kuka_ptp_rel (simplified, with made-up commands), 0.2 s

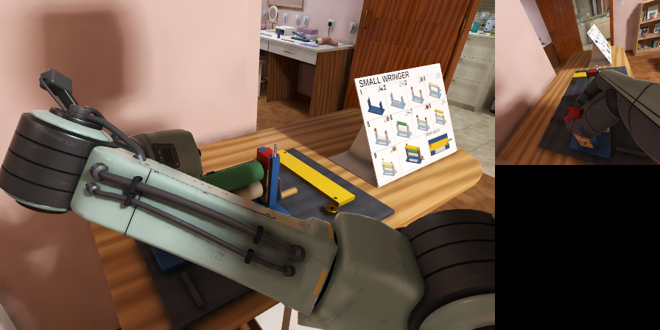R joints -45 27 82 -60 -100 139, 671 272 207, 76 0 -64, -3 -100 -3, 15, tips 20 31 149, 21 74 150, 8 54 76, -13 51 67. Torso joints 705. Base. Camera 219 388 474, 71 -48 -51, -55 -84 2

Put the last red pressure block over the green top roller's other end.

PTP_REL {A1 0.01, A2 0.09, A3 0.38, A4 -0.08, A5 -0.22, A6 -0.40}
GRIP(0.0)
SET_torso({t1 -11.3})
